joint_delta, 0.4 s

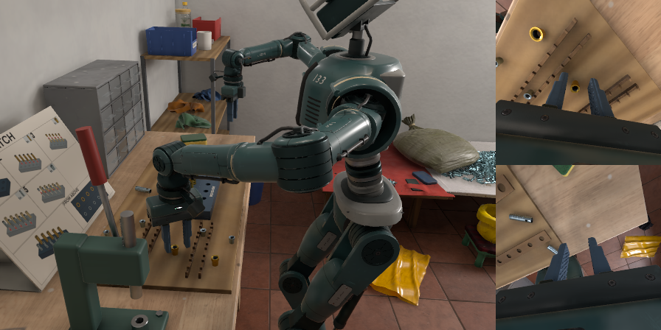R joints 121 75 -122 120 -84 85 57, 373 -339 133, 0 0 -100, -26 -97 0, 32. L joints 102 66 -116 105 -88 74 -23, 434 342 58, 0 -1 -100, 87 50 0, 33. Torso joints 429. Base. Camera 252 1066 598, 4 -90 -42, -100 -5 3

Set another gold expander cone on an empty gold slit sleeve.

R500499499500500499500500 L485469503487499488517500 B500500500
